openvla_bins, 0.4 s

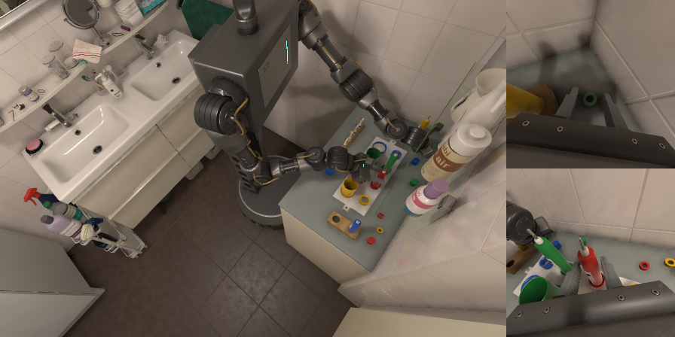R 507 28 1019, 91 32 28, -18 89 -43, 37. L 792 -87 1134, 76 17 63, 20 85 -48, 44. Base. Camera 1093, -16 -46 -88

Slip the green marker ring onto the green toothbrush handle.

128 128 128 128 128 128 102 128 128 128 128 128 128 41 128 128 128
